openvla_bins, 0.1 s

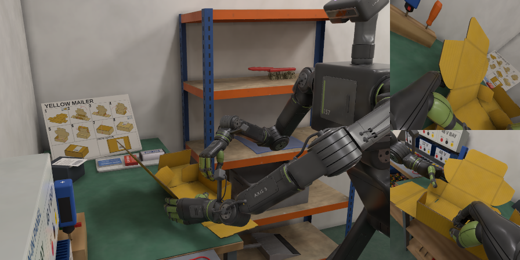R 70 170 1251, 6 100 -7, -82 1 -57, 0, tips 16 44 122, 20 56 125, 4 55 124, -12 53 121, -27 54 109. L -25 213 1080, -12 -2 99, 98 -16 12, 96, tips 15 14 122, 21 -107 123, 4 -108 125, -13 -109 121, -28 -106 101. Base. Camera 556, -3 -96 -27

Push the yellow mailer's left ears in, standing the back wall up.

125 130 123 130 134 125 0 128 128 128 128 128 128 128 128 128 128 128 128 128 128 128 122 129 126 128 134 129 255 128 128 128 128 128 128 128 128 128 128 128 128 128 128 128 128 128 128
